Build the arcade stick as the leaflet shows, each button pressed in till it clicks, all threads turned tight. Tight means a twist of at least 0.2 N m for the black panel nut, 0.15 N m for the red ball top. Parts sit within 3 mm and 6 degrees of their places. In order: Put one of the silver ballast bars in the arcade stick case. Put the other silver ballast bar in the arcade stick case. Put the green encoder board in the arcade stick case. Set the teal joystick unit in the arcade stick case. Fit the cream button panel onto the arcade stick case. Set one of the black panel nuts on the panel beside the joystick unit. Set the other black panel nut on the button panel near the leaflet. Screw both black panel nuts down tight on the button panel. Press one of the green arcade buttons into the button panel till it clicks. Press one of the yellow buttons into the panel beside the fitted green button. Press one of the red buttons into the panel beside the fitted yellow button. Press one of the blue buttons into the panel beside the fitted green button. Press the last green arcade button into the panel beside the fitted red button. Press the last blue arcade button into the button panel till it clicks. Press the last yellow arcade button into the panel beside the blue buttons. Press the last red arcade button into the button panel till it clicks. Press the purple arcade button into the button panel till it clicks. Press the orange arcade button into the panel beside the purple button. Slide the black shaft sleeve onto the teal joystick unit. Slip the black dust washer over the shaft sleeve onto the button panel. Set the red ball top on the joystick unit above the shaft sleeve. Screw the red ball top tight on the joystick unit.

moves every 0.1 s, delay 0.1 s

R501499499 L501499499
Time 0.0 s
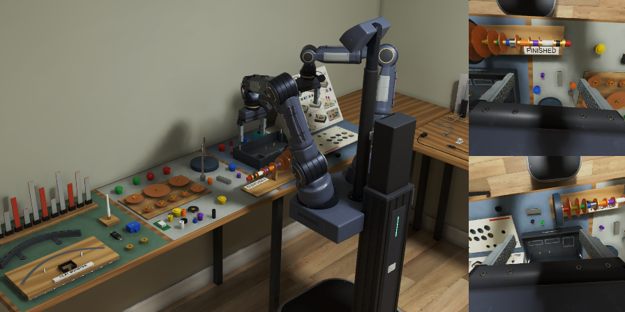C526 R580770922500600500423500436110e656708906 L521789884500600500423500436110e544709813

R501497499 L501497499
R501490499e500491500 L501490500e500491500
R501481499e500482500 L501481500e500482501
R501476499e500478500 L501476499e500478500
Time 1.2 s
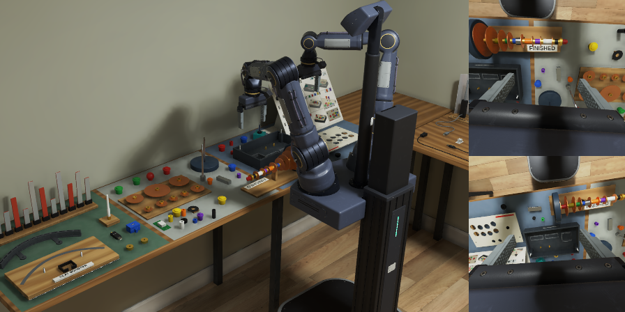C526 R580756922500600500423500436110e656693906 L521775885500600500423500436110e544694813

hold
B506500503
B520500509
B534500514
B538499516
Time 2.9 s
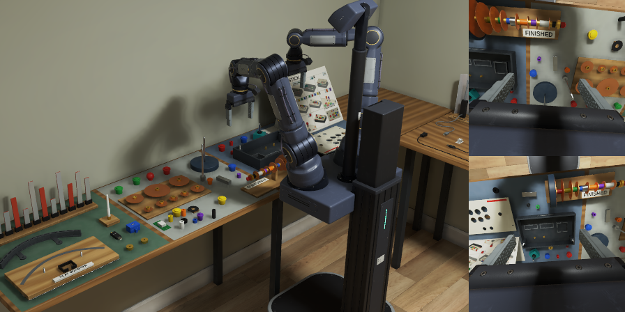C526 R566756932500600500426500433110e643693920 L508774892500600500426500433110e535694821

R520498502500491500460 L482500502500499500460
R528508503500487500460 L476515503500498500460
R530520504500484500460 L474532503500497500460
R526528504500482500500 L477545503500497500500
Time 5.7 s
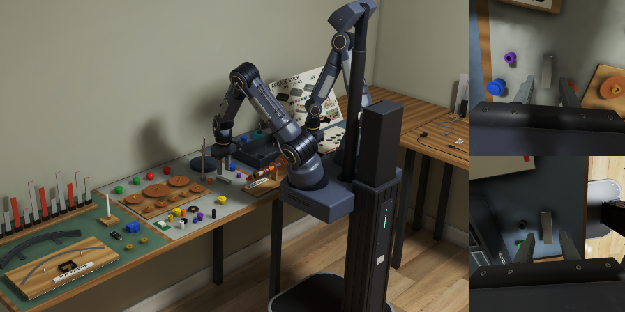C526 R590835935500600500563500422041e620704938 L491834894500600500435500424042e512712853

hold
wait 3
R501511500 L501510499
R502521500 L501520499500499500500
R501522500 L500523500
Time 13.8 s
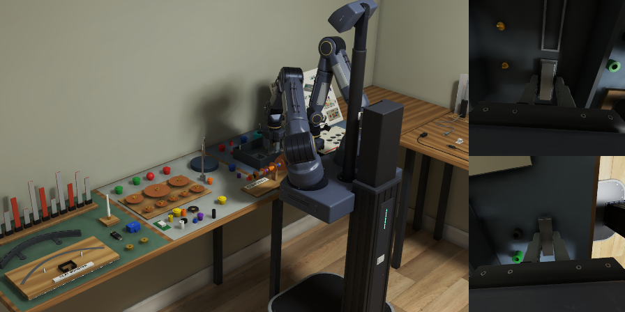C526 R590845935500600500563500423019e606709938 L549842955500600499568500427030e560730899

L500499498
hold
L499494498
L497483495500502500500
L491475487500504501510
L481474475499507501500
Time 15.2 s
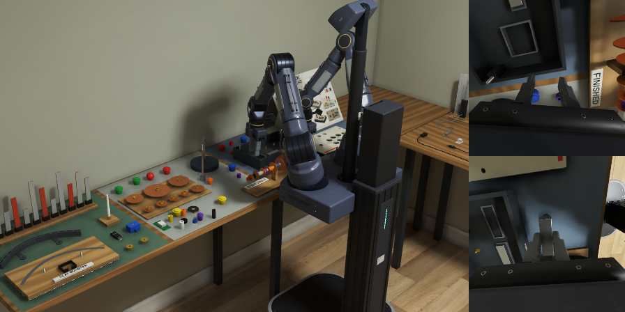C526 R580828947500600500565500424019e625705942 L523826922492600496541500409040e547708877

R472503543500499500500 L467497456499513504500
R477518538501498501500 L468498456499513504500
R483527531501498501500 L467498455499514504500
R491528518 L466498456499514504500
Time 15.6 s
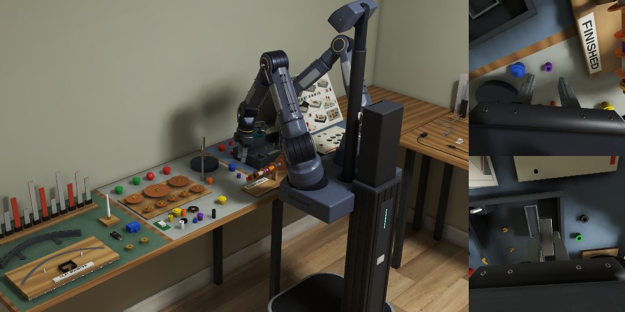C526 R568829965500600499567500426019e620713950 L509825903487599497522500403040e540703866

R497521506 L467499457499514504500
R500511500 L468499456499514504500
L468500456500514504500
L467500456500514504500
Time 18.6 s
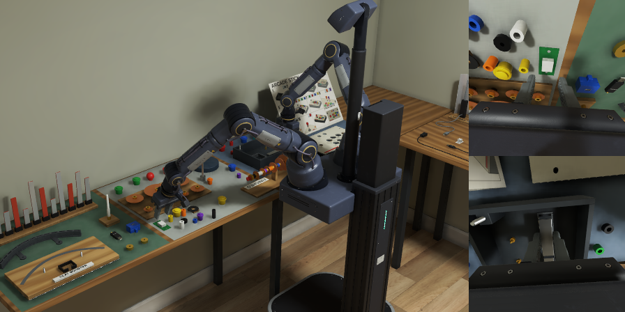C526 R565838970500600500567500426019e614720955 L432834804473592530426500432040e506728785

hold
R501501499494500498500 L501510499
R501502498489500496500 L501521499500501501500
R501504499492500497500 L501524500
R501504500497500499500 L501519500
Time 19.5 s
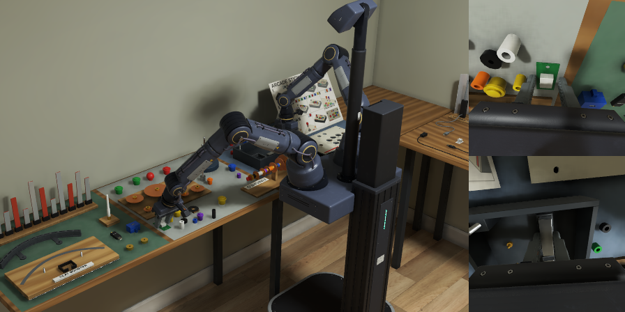C526 R565840970504599490567490427019e615725959 L432844804472591530426500433040e503734783

R502503500508500503500
R502503499503500501500
hold
R501500499
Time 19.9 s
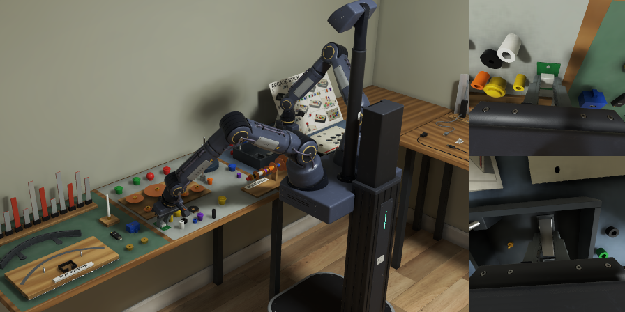C526 R565842970500600500567500426020e613722956 L432844804473591530426500433021e503734783

hold
hold
R501499500
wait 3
R501500500500500500510 L501485501500501500500
L502472505500503500500
L507467517500506500500
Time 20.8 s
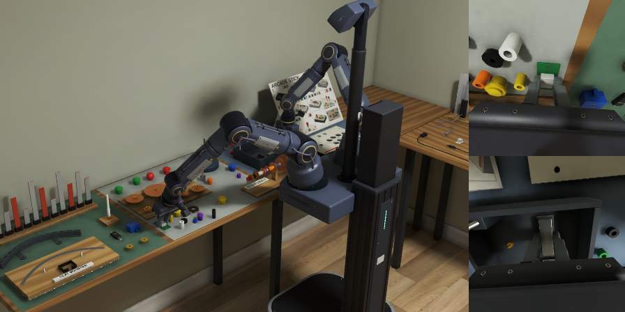C526 R565842970500600500568500426019e613722956 L432842804473591530425500434021e504733784

R502498500500501500500 L514469531500508500500
R501487500500504500500 L521475541500509500500
R499475502500507500500 L526482546500510500500
R495468505500512500500 L528488547500510500500
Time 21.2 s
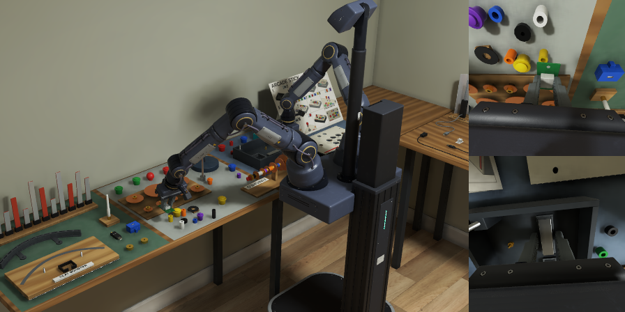C526 R565840970500600500565500424029e613721956 L438830816476591533419500442021e508722789

R490465510500516500540 L530490548501511500500
R486469514500518500540 L530492547501511500500
R483475516500519500528 L531493548500512500500
R481480518500519500500 L532494548500513500500
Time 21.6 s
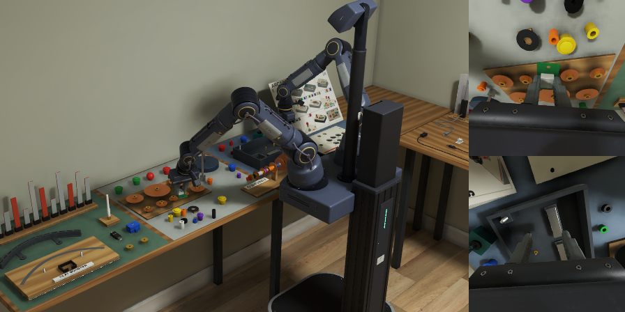C526 R561826974500600500548500412058e616716952 L450826837482591537410500456021e511715795

R479484519500518500500 L532495547500512500500
R478487520500518501500 L533495548500513500500
R478490521500518501500 L533496547500513499500
R479493522500519500500 L533497546501513499500
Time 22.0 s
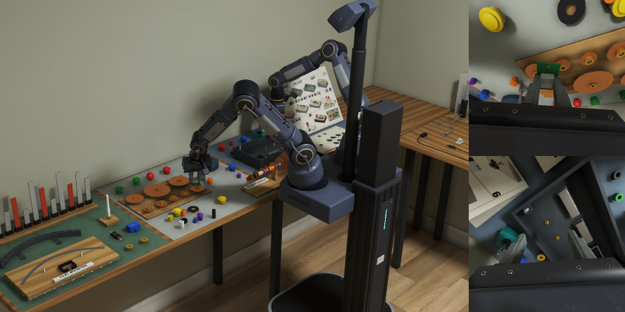C526 R550818984500600500518500402072e608719952 L465824860490592539403499476021e511711805

R478495522500519500500 L533498546501513500500
R477497524501518500500 L534498546500513500500
R477499526501518500500 L534498547500513500500
R480503529500518500500 L534498547500514500500
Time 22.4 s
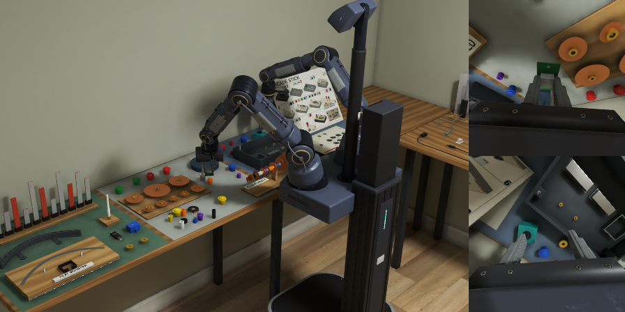C526 R541817993500600500493500400072e601726953 L478823878497591540400500493021e510711811

R484506530500517501500 L534498546500514500500
R493510523501512501500 L533499546500513500500
R501512514501507500500 L534499546501513500500
R503508506500503500500 L534499545501513500500
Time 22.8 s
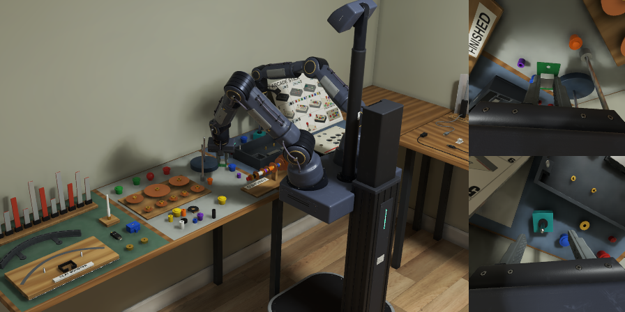C526 R535819999500600500469500405072e593738956 L492823898505592540401500513021e507711824

L533500544500513500500
L534501546500513500500
L533501546500513500500
L533501545501513500500
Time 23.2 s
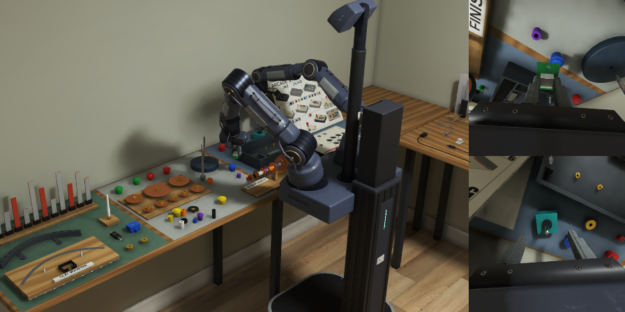C526 R535822999500600500467500406072e592741957 L507823918513592538405500533021e505715840

L533502545501513500500
L533502545500512500500
L534503546500512500500
L533504545501511500500
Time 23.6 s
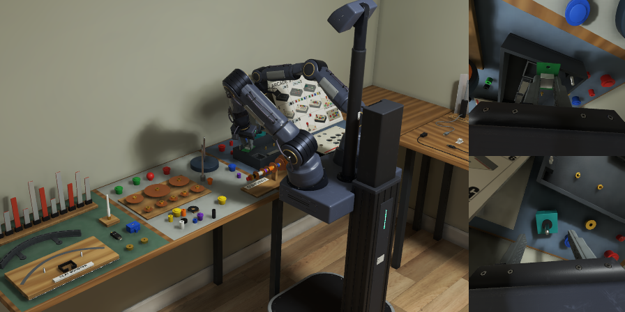C526 R535822999500600500467500406072e593740957 L521824938520592535414500550021e506721857

L532505544501511500500
L532506544500510500500
L531508544500510500500
L530511544501510500500
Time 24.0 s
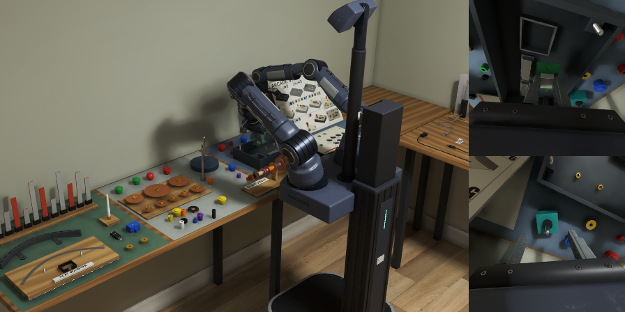C526 R535822999500600500467500406072e593740957 L537827961527592530424501566021e512733880

L526515538501508500500
L518518526501506500500
L510519514
L503511504501501500500
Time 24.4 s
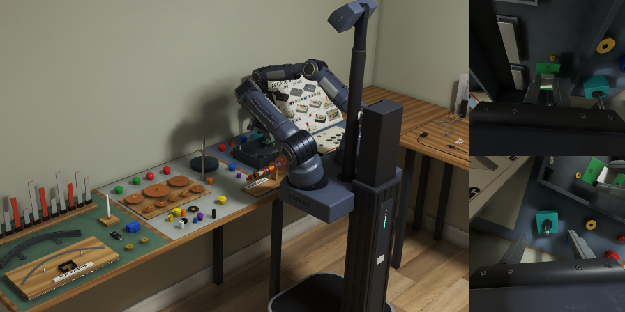C526 R535822999500600500467500406072e593740957 L547834974530592527432501573021e517743890

hold
hold
hold
hold
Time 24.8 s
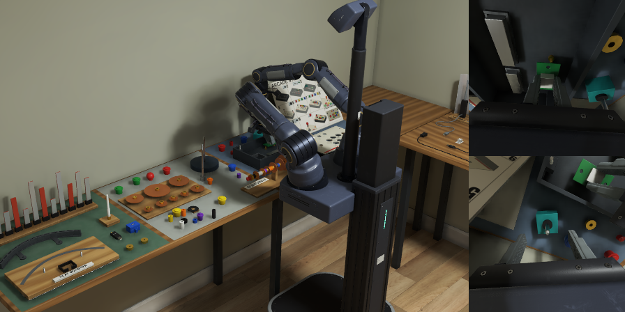C526 R535822999500600500467500406072e593740957 L547837976530591527433500574021e518746891

hold
L499499499
R500499498 L499499498
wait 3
R501508499 L498500500
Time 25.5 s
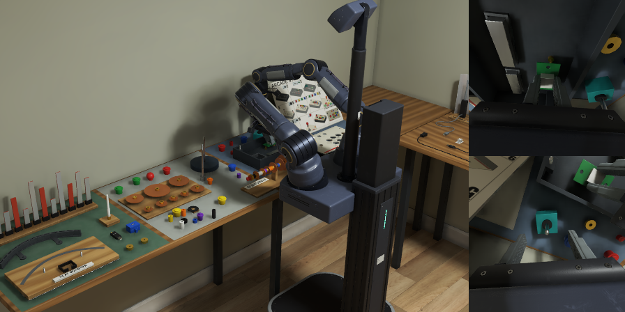C526 R535822999500600500467500406072e593740957 L547837976530591527433500574021e518746891

R501518499501501500500 L497502501
R500526499501502500500 L498505501500499500500
R500528498500502500500 L500507499
R500526498 L500507499
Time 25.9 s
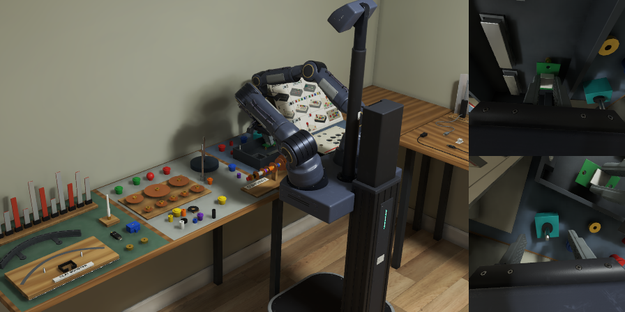C526 R535829999500600500466500406072e592743958 L546838976530591527432500574021e517747892

R500521499 L500507499
R500517499
R500515499
R500509499
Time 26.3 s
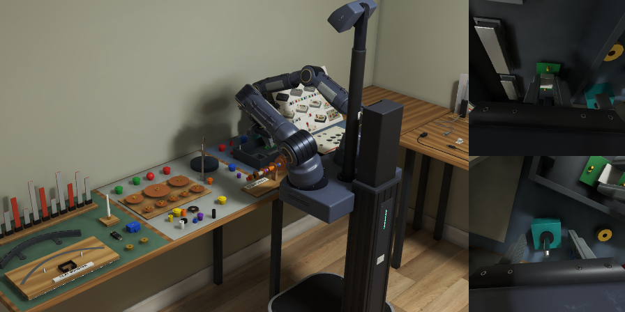C526 R535839999500600500465500406072e590749959 L546841976530591528432500574021e517748892

R501502499
hold
hold
R500499498500500500473
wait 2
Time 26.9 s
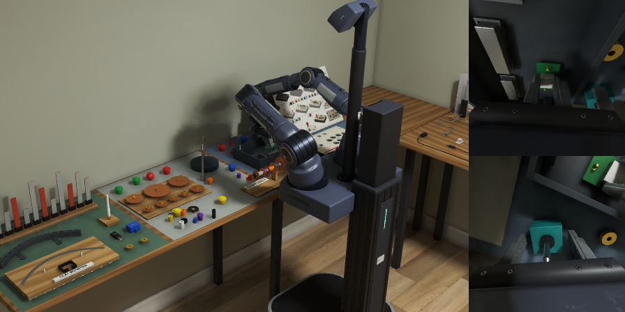C526 R535841999500600500465500406072e590750959 L546841976530591528432500574021e517748892

hold
hold
hold
hold
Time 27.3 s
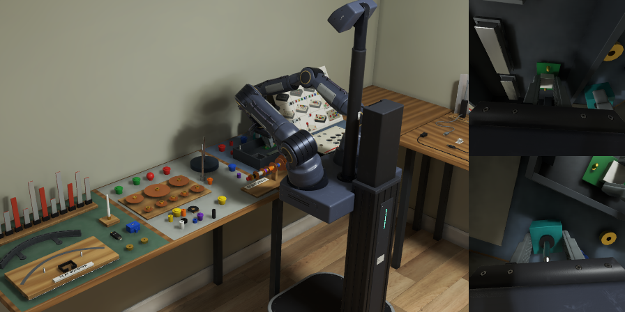C526 R535841999500600500465500406049e590750959 L546841976530591528432500574021e517748892

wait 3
L500500499500500500510
L500500499500500501509
hold
L501499499500500500500
L501499499
hold
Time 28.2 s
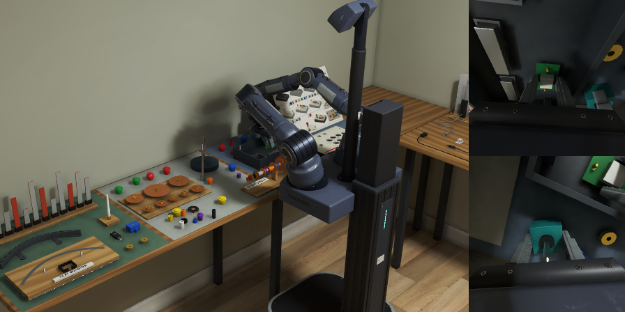C526 R535841999500600500465500406049e590750959 L546841976529592527432500574030e518748892

R501492499500501500500 L499492496500499500500
R501480498500502500500 L498481492500497501500
R500467491501504500500 L493474481499495501514
R500459480501506500500 L487475465498492501500
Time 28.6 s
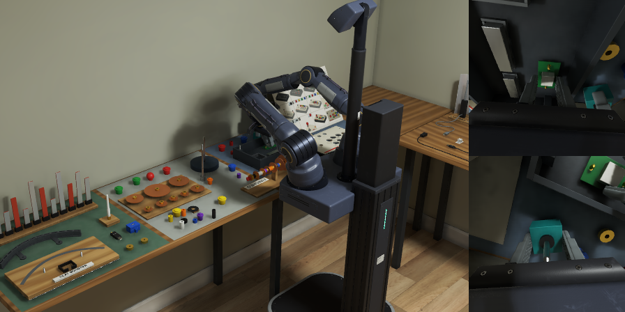C526 R535838999500600500464500407049e590748959 L545837975529592528431500572030e517745891

R498461467500508500500 L479480453498490502500
R498471457500510500500 L477485449498489502500
R498483451500510500500 L476490450497488502500
R497490447500510500500 L476493449497488502500
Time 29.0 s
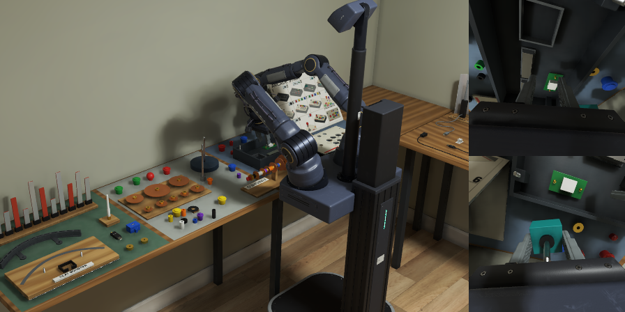C526 R534823993500600501453501412049e593731952 L538829957522593529421500562044e514728877

R497497447499510500500 L476495449497488502500
R497501447499511500500 L474497448497487501500
R497505448500510500500 L474498450496487501500
R496509446500510500500 L472499449496486502500
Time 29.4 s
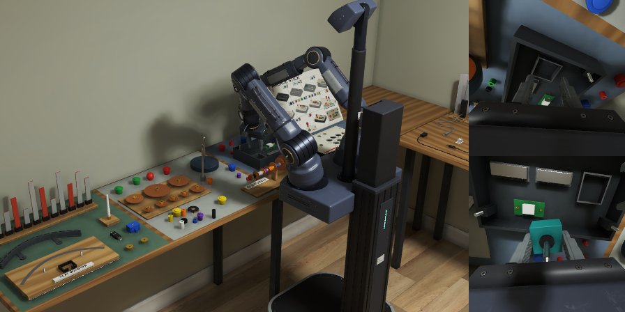C526 R533821971500600500440500420049e593721942 L526827935514595529411500546044e513716862

R497511450500510500500 L473499450496486502500
R498515452500509500500 L473500449496485501500
R499518463500506500500 L472501449496485501500
R500518479500504500500 L472502451495485501500
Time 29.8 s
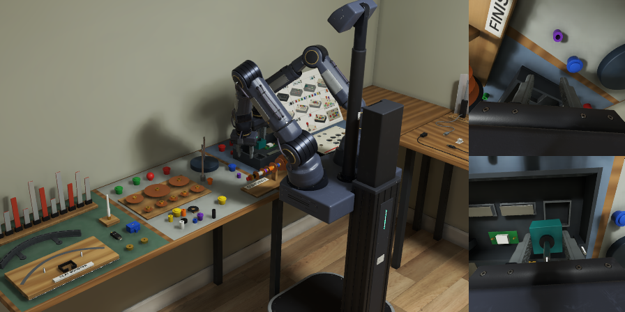C526 R531827948500600501429501430049e588717931 L514826913507596526403500525044e514709849

R501514490 L472502450495485501500
R501506497 L473502451496485500500
L473502451496485500500
L472503450495486500500
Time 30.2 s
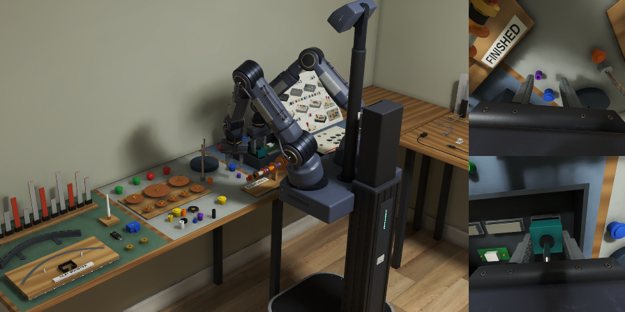C526 R531833943501600501426501433049e584719929 L501827892501598521400500503044e515706837

L471503450495485500500
L473503452496485500500
L473503451496486500500
L472503450496486500500
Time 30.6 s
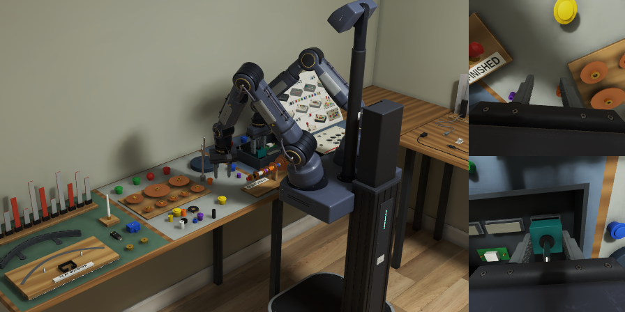C526 R531833943500600501426501433049e584719929 L489829870497599514402500480044e515705828

L472503451496486499500
L472502452496486499500
L472502451496487499500
L473503451497488499500
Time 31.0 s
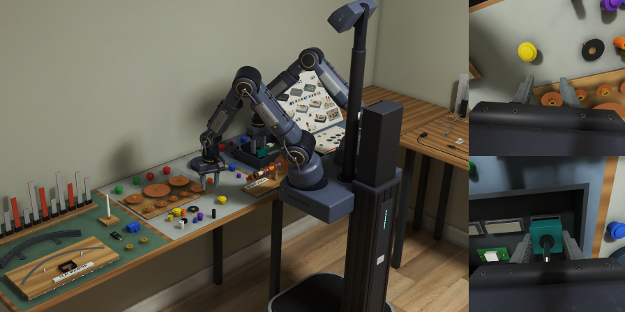C526 R531833943500600501426501433049e584719929 L476831849496600508409500460044e513706820

L473503451497488499500
L473502451497488498500
L474501451497488498500
L474501452498489499500
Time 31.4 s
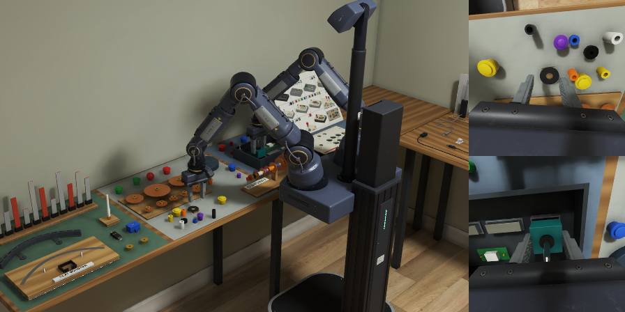C526 R531833943500600501426501433049e584719929 L463832828498600503417500444044e509710815

L480502461498492499500
L487505472498494500500
L493505484499497500500
hold
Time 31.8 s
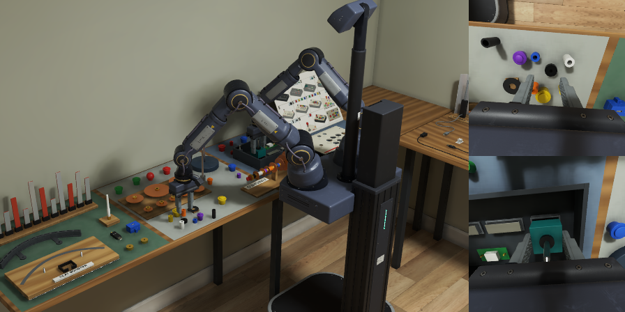C526 R531833943500600501426501433049e584719929 L454834810500600500426500433044e505715811

hold
hold
L501499500
hold
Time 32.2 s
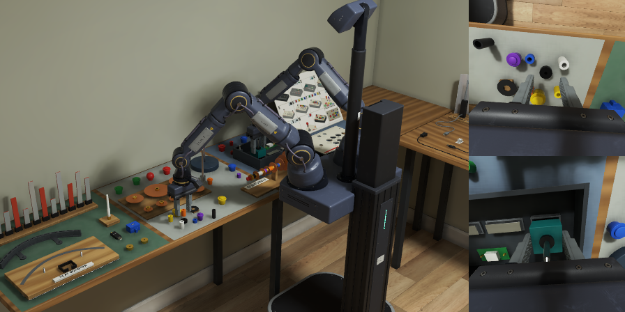C526 R531833943500600501426501433049e584719929 L453835809500600500426500433044e504716810

R502499500 L502499501
R502499501
hold
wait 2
R501500498495500501500
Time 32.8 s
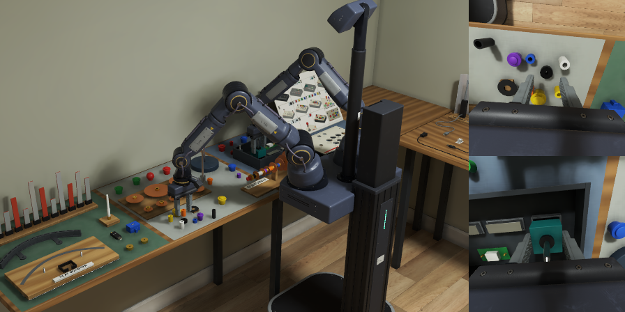C526 R531833943500600501426501433049e584719929 L453835809500600500426500433044e504716810

R501501497491500501500
R501503499494500501500
R501504499
R502502501
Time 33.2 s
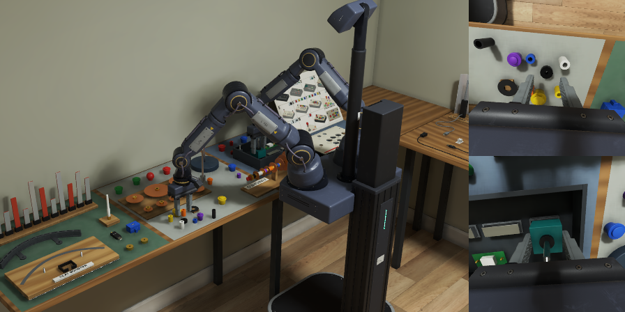C526 R531834942499600492426495433049e586720934 L453835809500600500426500433044e504716810

R502500504
R502501504504500500500
R501503501507500500500
R501508498506500500500
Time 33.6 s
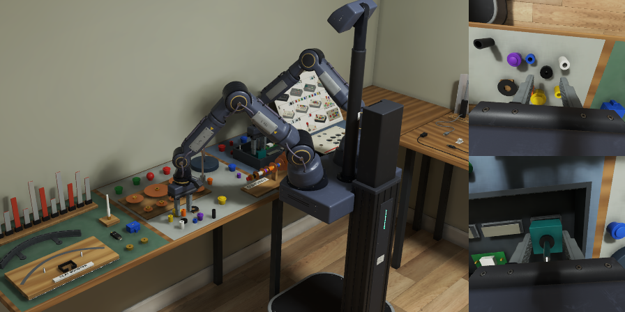C526 R531835943499600494426496433049e585721933 L453835809500600500426500433044e504716810

R501512498
R502509499
hold
hold
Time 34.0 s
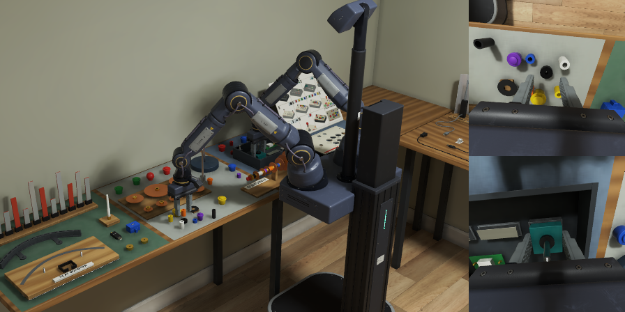C526 R531839943500600500426500432050e582722930 L453835809500600500426500433044e504716810

R501499500
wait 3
R501500500500500500513
hold
R501501500
hold
hold
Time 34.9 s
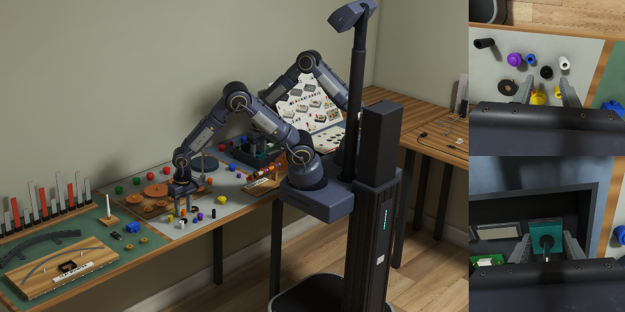C526 R531839943500600500426500432061e582722930 L453835809500600500426500433044e504716810

hold
R502499499
hold
R501493499
R502481499
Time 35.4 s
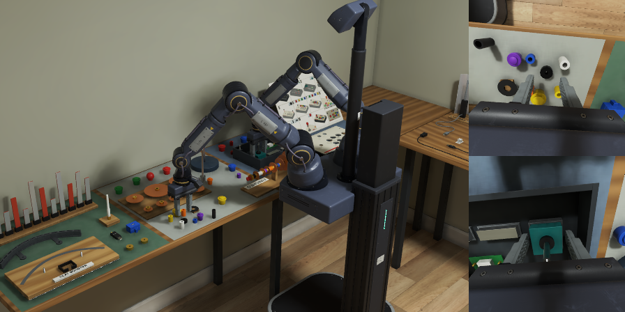C526 R531839942500600500426500432062e582722930 L453835809500600500426500433044e504716810

R508471497500500500468
R520468494
R534471495
R546481504
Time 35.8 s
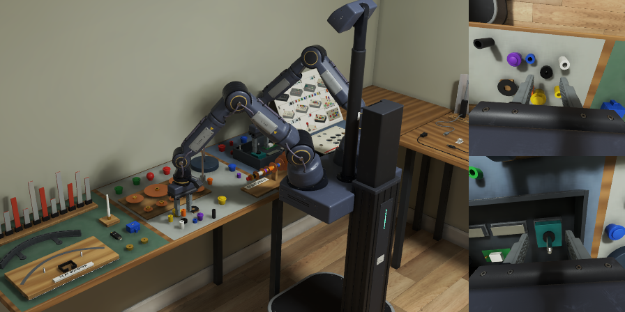C526 R534829941500600500426500432057e589714928 L453835809500600500426500433044e504716810

R552491513
R554497520
R553500523
R551502526
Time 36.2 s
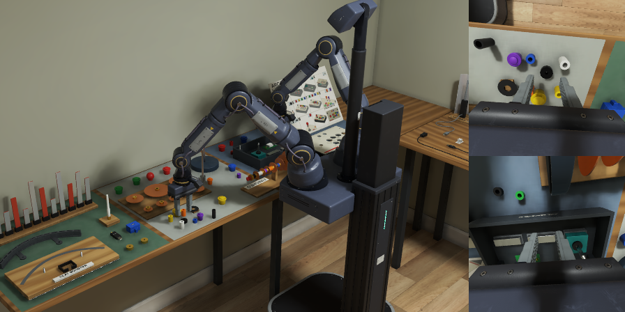C526 R555824946500600500426500432030e604705930 L453835809500600500426500433044e504716810

R550502528
R549502530
R548503532
R547503533
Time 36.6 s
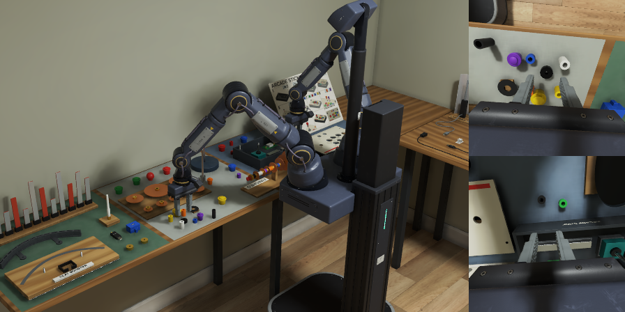C526 R577825957500600500426499432030e618703935 L453835809500600500426500433044e504716810

R545503534
R545503535
R544502535
R543501536
